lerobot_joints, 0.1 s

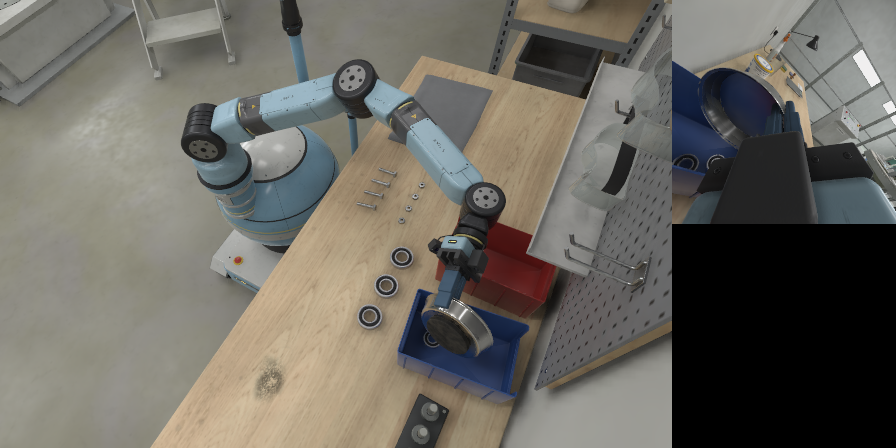R joints -120 71 -76 65 -20 54 36, 382 839 228, 100 6 -8, 10 -56 82, 7. Camera 683 859 982, -41 -33 -85, -50 86 -10
{"j1.pos": -120.2, "j2.pos": 70.5, "j3.pos": -76.5, "j4.pos": 65.3, "j5.pos": -20.5, "j6.pos": 54.3, "j7.pos": 35.8, "grip.pos": 7}

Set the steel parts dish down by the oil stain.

{"j1.pos": -120.3, "j2.pos": 70.3, "j3.pos": -76.7, "j4.pos": 65.3, "j5.pos": -20.7, "j6.pos": 54.3, "j7.pos": 35.7, "grip.pos": 0}
